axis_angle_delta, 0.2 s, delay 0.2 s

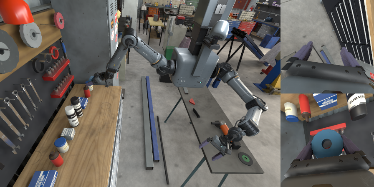R -17 -838 292, -15 -85 -50, 98 -18 1, 89. L 550 30 180, 9 -48 -87, -60 -72 34, 94. Base. Camera 957 -487 989, -77 8 -64, 3 100 9

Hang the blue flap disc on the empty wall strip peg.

right position: -2.6 -3.5 8.8; rotation: -0.60 0.10 0.79 5.8; gripper: 8.0
left position: 0.0 0.0 0.0
base: 0.0 0.0 0.0
